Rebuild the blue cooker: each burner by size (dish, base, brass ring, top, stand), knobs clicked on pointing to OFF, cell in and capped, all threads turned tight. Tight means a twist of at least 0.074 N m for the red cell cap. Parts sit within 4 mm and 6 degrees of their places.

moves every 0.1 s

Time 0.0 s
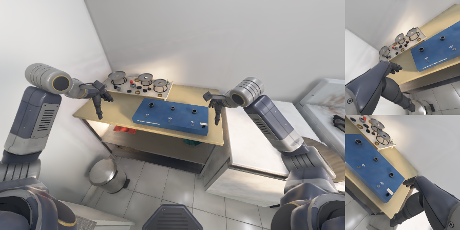C546 R553602349500600500502500600096t515488623i521606624m504606625r487607622l472604602e607592284 L424591349500600500499500400096t515512623i521394624m504394625r487393622l472396602e388590275 E501546

R500499499 L500499499
B503502496
B510505486
B519510472
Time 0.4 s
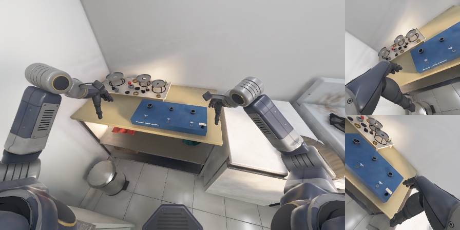C546 R553601350500600500502500600096t515488623i521606624m504606625r487607622l472604602e606592286 L424591350500600500499500400096t515512623i521394624m504394625r487393622l472396602e388590276 E501546

B528515459
R499502503 B537519448
B544522440
B548524433
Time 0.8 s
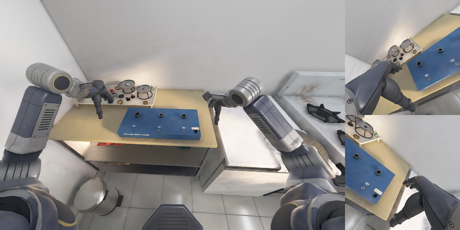C546 R553602350500600500502500600096t515488623i521606624m504606625r487607622l472604602e607592285 L424591350500600500499500400096t515512623i521394624m504394625r487393622l472396602e388590276 E501546

L501500499 B551525428
B552525426
B551525428
B548523433
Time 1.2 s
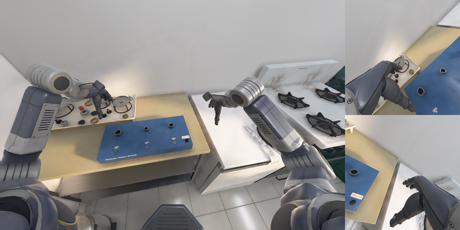C546 R553602349500600500502500600096t515488623i521606624m504606625r487607622l472604602e607592284 L424591349500600500498500400096t515512623i521394624m504394625r487393622l472396602e389590274 E501546

B543521439
B537518448
B529515458
B520511471
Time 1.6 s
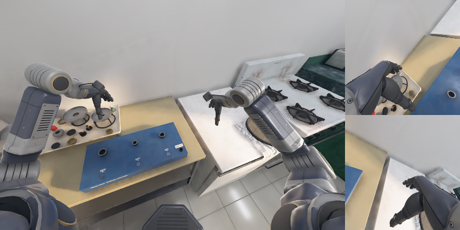C547 R553602348500600500502500600096t515488623i521606624m504606625r487607622l472604602e607592283 L424591349500600500498500400096t515512623i521394624m504394625r487393622l472396602e389590271 E501546

B510506485
B503506493
B500515491
B501530482
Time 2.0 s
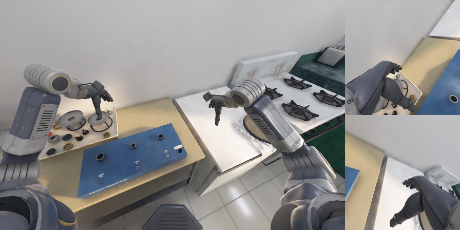C546 R552602349499600500502500600096t515488623i521606624m504606625r487607622l472604602e606592285 L423590349500600500499500400096t515512623i521394624m504394625r487393622l472396602e387590274 E501546

B503542474
B504547470
B504546471
B503537477
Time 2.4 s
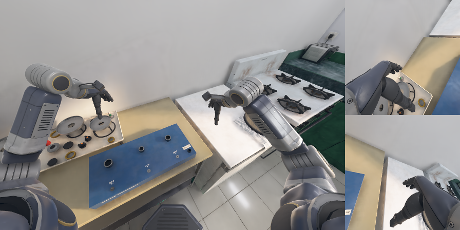C546 R553602349500600500501500600096t515488623i521606624m504606625r487607622l472604602e608592284 L424592349501600500499500400096t515512623i521394624m504394625r487393622l472396602e390590274 E501546

B501523485
hold
hold
hold
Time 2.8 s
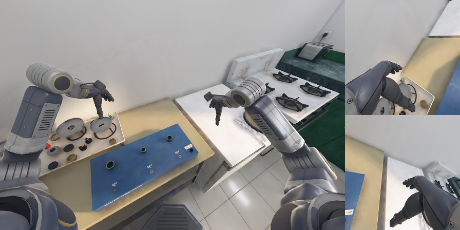C546 R553602349500600500502500600096t515488623i521606624m504606625r487607622l472604602e607593284 L425591349500600500498500400096t515512623i521394624m504394625r487393622l472396602e388590275 E501546

hold
hold
hold
hold
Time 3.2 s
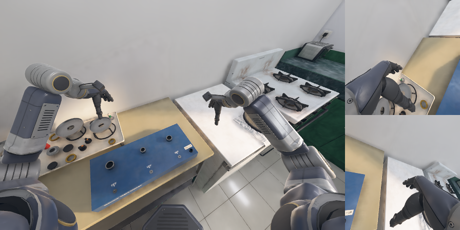C546 R553602349500600500501500600096t515488623i521606624m504606625r487607622l472604602e607592284 L424591349500600500499500400096t515512623i521394624m504394625r487393622l472396602e389590274 E501546

hold
hold
hold
E504501
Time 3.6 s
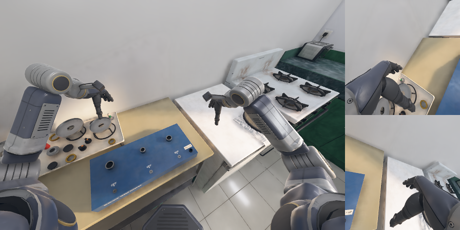C546 R553602349500600500502500600096t515488623i521606624m504606625r487607622l472604602e606592284 L424591349500600500498500400096t515512623i521394624m504394625r487393622l472396602e388590275 E501546

E524503
E554507
E581511
E592513
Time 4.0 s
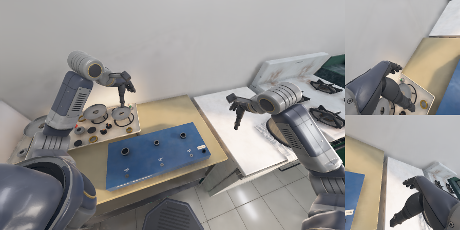C548 R579601334500600500525500597096t515488623i521606624m504606625r487607622l472604602e617592258 L454591365500600500475500403096t515512623i521394624m504394625r487393622l472396602e402589300 E514548

E582512
E554508
hold
hold
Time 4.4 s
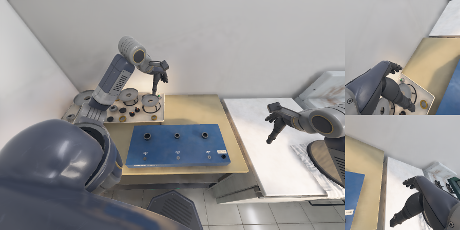C550 R601600314500600500547500588096t515488623i521606624m504606625r487607622l472604602e620591231 L487590372500600500453500412096t515512623i521394624m504394625r487393622l472396602e421589322 E528550

hold
hold
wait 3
R500505499e500505501 L499505499e501505501
R500513499e500513501 L500513499e501514501
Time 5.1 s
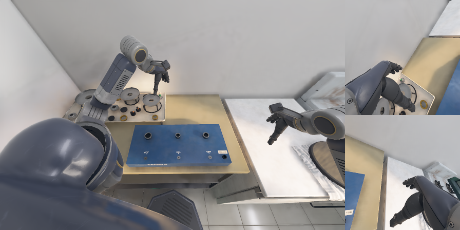C550 R602601313500600500547500588096t515488623i521606624m504606625r487607622l472604602e620591230 L488590372500600500453500412096t515512623i521394624m504394625r487393622l472396602e422589322 E528550

R500519499e500520501 L500519499e501519501
R500520499e500521501 L500520499e501520501
R499516499e500517501 L500516499e501517501
R499508498e500509501 L500508498e501509501
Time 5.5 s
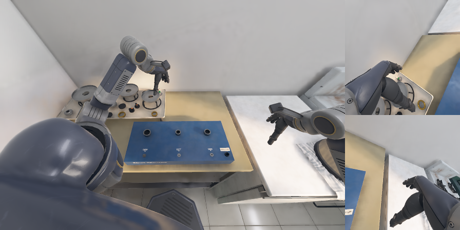C550 R602601313500600500547500588096t515488623i521606624m504606625r487607622l472604602e620591230 L488590372500600500453500412096t515512623i521394624m504394625r487393622l472396602e422589322 E528550

L499501498
hold
hold
hold
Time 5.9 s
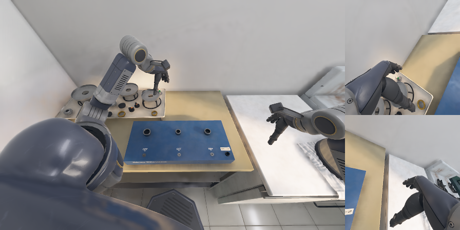C550 R602600313500600500547500588096t515488623i521606624m504606625r487607622l472604602e620591230 L488590372500600500453500412096t515512623i521394624m504394625r487393622l472396602e422589323 E528550

hold
hold
Li501500500r500513502l500503502
Li502500500m501500500r500546492l502524507
Li502500500m502500500r502561468l506556494
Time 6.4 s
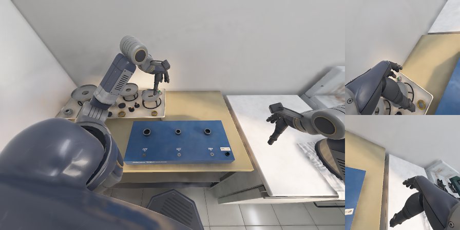C550 R602600313500600500547500588096t515488623i521606624m504606625r487607622l472604602e620591230 L488590372500600500453500412096t515512623i522395624m504394625r487425620l473410608e422589322 E528550

Lr503550450l507561465
Lr502522454l505538452
Li501500500r501505475
Lr500500491l500499486
